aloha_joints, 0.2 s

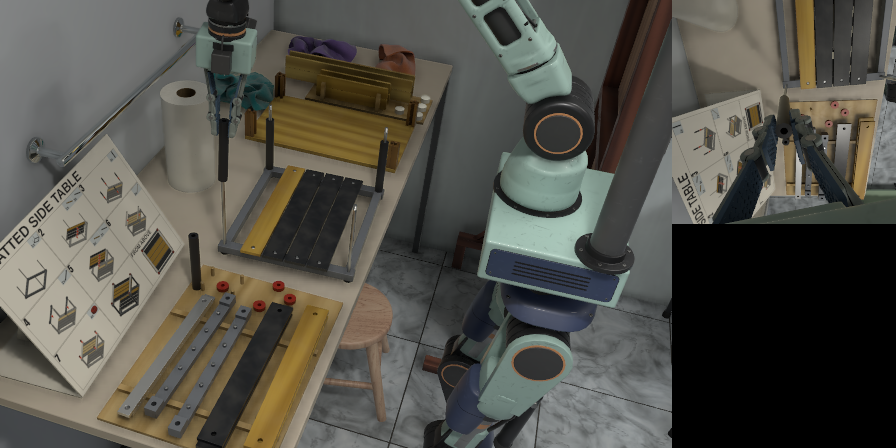R joints -1 35 -2 84 3 58 77, 603 -4 313, 5 1 -100, -98 -18 -5, 18. Torso joints 443. Camera 135 1094 1049, 17 -76 -63, -96 -27 7
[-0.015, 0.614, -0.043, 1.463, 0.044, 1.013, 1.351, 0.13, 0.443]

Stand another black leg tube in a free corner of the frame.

[-0.015, 0.636, -0.044, 1.457, 0.048, 1.006, 1.356, 0.09, 0.443]
